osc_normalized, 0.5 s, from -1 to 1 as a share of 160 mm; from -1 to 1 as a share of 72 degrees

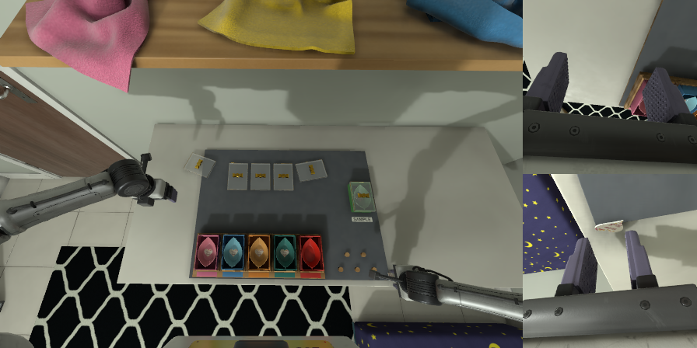R 134 -477 35, 1 -24 -97, 100 0 1, 33. L 392 335 167, 0 0 -100, -1 -100 0, 81. Base. Head 0 69. Camera 216 0 822, 36 0 -93, 0 -100 0

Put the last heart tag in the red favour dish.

[0.018, -0.016, -0.083, -0.066, -0.007, -0.016, 0.30, 0.000, 0.000, 0.000, 0.000, 0.000, 0.000, -0.71, 0.000, 0.000, 0.000, 0.000, 0.000]
